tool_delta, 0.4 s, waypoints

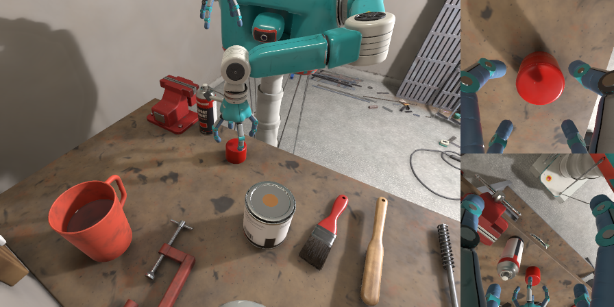R -32 239 860, 0 100 0, 84 0 -54, 126, tips 0 -73 123, 72 0 123, 0 72 123, -72 0 123. L 14 459 538, 0 100 0, -26 0 97, 85, tips 0 49 123, 49 0 123, 0 -49 123, -49 0 123. Camera 1448, 0 70 71, 100 0 0

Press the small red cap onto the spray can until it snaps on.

R500500500500500500500 L495499535500500500500t500500501i500500500m500500500r500500500
